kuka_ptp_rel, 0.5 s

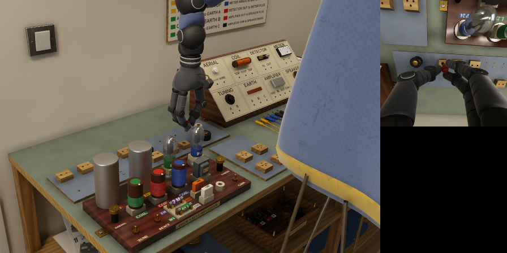R joints 92 33 -116 108 -66 -6 74, 684 -140 109, 0 1 -100, 0 100 1, 4, tips 0 -15 176, 15 13 178, -15 9 177. Torso joints 862. Base. Camera -166 665 670, 65 -62 -44, -68 -73 4

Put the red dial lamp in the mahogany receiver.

PTP_REL {A1 5.65, A2 0.17, A3 3.20, A4 12.73, A5 -4.53, A6 3.20, A7 11.92}
GRIP(0.0)
SET_thumb({thumb_x 0.0, thumb_y 4.2, thumb_z -2.4})
SET_index({index_x 0.0, index_y -3.7, index_z -1.2})
SET_middle({middle_x 0.0, middle_y -2.3, middle_z -0.2})
SET_torso({t1 2.5})
